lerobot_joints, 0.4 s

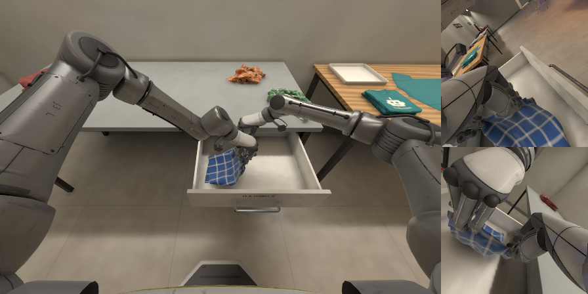R joints 62 49 -67 89 110 -47 -48, 668 -107 808, 2 17 -99, 10 98 17, 0, tips 17 39 135, 25 54 136, 6 54 136, -12 52 131. L joints 96 28 -124 93 3 10 86, 546 -106 808, -1 -5 -100, 1 100 -5, 0, tips 16 -38 135, 24 -52 135, 6 -54 135, -11 -51 132. Torso joints 668. Base. Head 0 49. Camera 135 -1 1364, 66 0 -75, 0 -100 0
{"right_j1.pos": 61.9, "right_j2.pos": 48.5, "right_j3.pos": -66.6, "right_j4.pos": 89.0, "right_j5.pos": 109.6, "right_j6.pos": -46.7, "right_j7.pos": -48.2, "right_grip.pos": 0, "right_thumb_x.pos": 16.6, "right_thumb_y.pos": 39.2, "right_thumb_z.pos": 134.9, "right_index_x.pos": 25.4, "right_index_y.pos": 53.5, "right_index_z.pos": 135.5, "right_middle_x.pos": 5.7, "right_middle_y.pos": 53.9, "right_middle_z.pos": 136.2, "right_ring_x.pos": -11.7, "right_ring_y.pos": 51.6, "right_ring_z.pos": 131.3, "left_j1.pos": 96.3, "left_j2.pos": 27.6, "left_j3.pos": -123.9, "left_j4.pos": 93.0, "left_j5.pos": 3.1, "left_j6.pos": 9.7, "left_j7.pos": 86.1, "left_grip.pos": 0, "left_thumb_x.pos": 16.4, "left_thumb_y.pos": -37.9, "left_thumb_z.pos": 135.0, "left_index_x.pos": 23.9, "left_index_y.pos": -52.1, "left_index_z.pos": 134.9, "left_middle_x.pos": 5.9, "left_middle_y.pos": -53.6, "left_middle_z.pos": 135.4, "left_ring_x.pos": -11.2, "left_ring_y.pos": -51.0, "left_ring_z.pos": 131.7, "t1.pos": 668.1, "forward.pos": 0.0, "left.pos": 0.0, "turn_left.pos": 0.0, "pan.pos": -0.1, "tilt.pos": 48.6}

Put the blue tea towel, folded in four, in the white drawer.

{"right_j1.pos": 58.3, "right_j2.pos": 49.3, "right_j3.pos": -65.5, "right_j4.pos": 84.5, "right_j5.pos": 113.6, "right_j6.pos": -48.0, "right_j7.pos": -57.2, "right_grip.pos": 0, "right_thumb_x.pos": 18.4, "right_thumb_y.pos": 58.9, "right_thumb_z.pos": 127.9, "right_index_x.pos": 21.8, "right_index_y.pos": 41.1, "right_index_z.pos": 130.4, "right_middle_x.pos": 5.5, "right_middle_y.pos": 47.5, "right_middle_z.pos": 133.0, "right_ring_x.pos": -11.7, "right_ring_y.pos": 51.8, "right_ring_z.pos": 131.2, "left_j1.pos": 94.4, "left_j2.pos": 20.3, "left_j3.pos": -124.5, "left_j4.pos": 86.6, "left_j5.pos": 4.8, "left_j6.pos": 8.4, "left_j7.pos": 86.8, "left_grip.pos": 0, "left_thumb_x.pos": 18.4, "left_thumb_y.pos": -58.8, "left_thumb_z.pos": 127.9, "left_index_x.pos": 22.3, "left_index_y.pos": -44.4, "left_index_z.pos": 131.0, "left_middle_x.pos": 5.7, "left_middle_y.pos": -48.1, "left_middle_z.pos": 132.6, "left_ring_x.pos": -11.2, "left_ring_y.pos": -51.5, "left_ring_z.pos": 131.6, "t1.pos": 667.7, "forward.pos": -0.1, "left.pos": 0.0, "turn_left.pos": 0.0, "pan.pos": 0.0, "tilt.pos": 48.6}
